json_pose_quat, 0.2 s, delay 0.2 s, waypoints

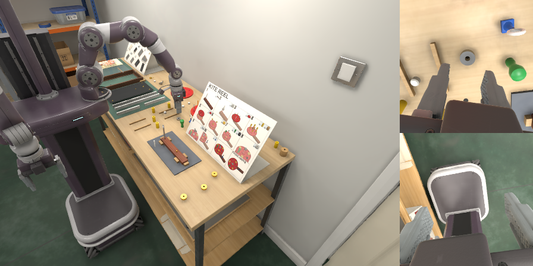R 334 -104 104, 0 0 -100, 0 -100 0, 94. L 165 563 75, 0 1 -100, 94 -34 0, 42. Base. Camera 1078 43 755, -62 46 -64, 59 81 0
{"right": {"position": [0.334, -0.104, 0.104], "rotation": [0.001, 1.000, 0.000, -0.001], "gripper": 0.094}, "left": {"position": [0.165, 0.563, 0.075], "rotation": [0.002, -0.818, -0.576, -0.002], "gripper": 0.042}, "base": [0.000, 0.000, 0.000]}

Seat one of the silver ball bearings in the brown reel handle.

{"right": {"rotation": [0.000, 1.000, 0.000, 0.000]}, "left": {"position": [0.166, 0.563, 0.070], "rotation": [0.003, -0.822, -0.570, -0.004]}}
